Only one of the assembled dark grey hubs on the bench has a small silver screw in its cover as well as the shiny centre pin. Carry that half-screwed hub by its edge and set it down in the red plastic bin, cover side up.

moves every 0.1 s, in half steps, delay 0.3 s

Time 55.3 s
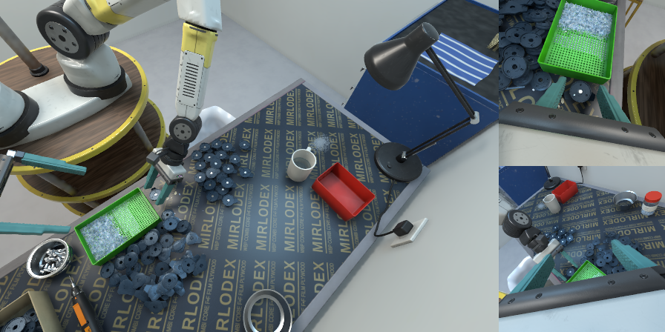C560 R420609289578562510506508400110e332495321 L432670316452577458433500575060e475544391

L498498501500500500490
L498500501500500500490
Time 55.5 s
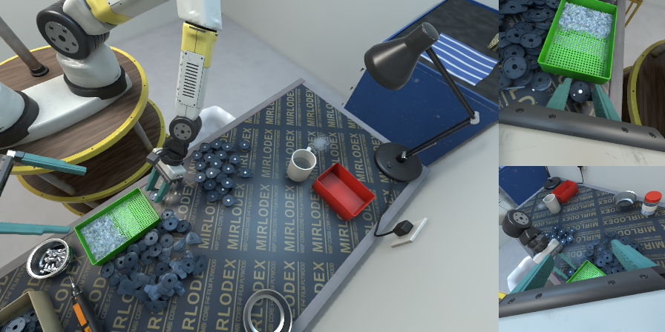C560 R420609289578562510506508400110e332495321 L432670316452577458433500575039e475544391

L498500501499500498490
hold
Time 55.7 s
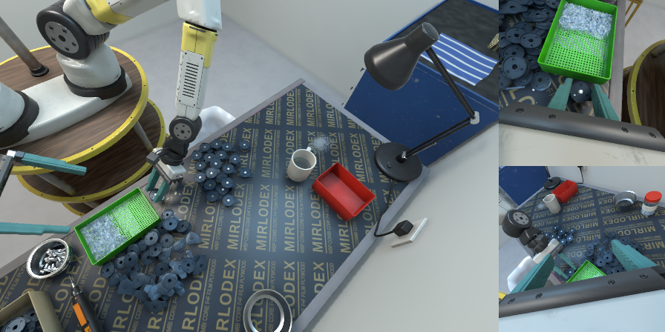C560 R420609289578562510506508400110e332495321 L432670316452577458433500575038e475544391

hold
hold
